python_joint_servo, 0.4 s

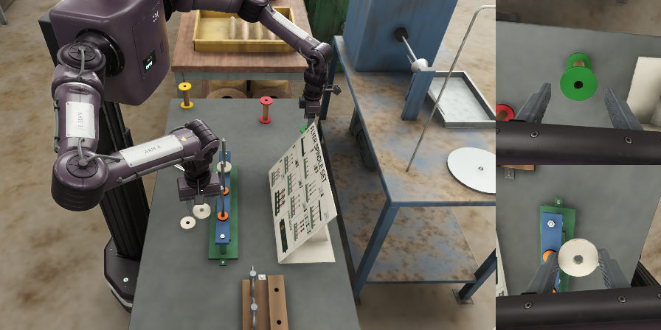R joints 72 64 -95 124 -77 -19 30, 341 -236 215, 0 0 -100, -88 -47 0, 50. L joints 72 39 -96 57 -68 -3 -54, 561 324 141, -1 0 -100, 29 -96 -1, 69. Torso joints 872. Base. Camera 642 -888 1124, -18 68 -72, 96 27 2
right.servo_j([1.255, 1.116, -1.651, 2.170, -1.339, -0.325, 0.532])
right.gripper.move(0.050)
left.servo_j([1.256, 0.675, -1.671, 0.999, -1.190, -0.052, -0.950])
left.gripper.move(0.069)
torso.move(0.872)
base.move(0.000, 0.000, 0.000)

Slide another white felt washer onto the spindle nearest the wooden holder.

right.servo_j([1.513, 1.057, -1.872, 2.236, -1.300, -0.237, 0.347])
right.gripper.move(0.049)
left.servo_j([1.257, 0.676, -1.671, 1.001, -1.192, -0.052, -0.949])
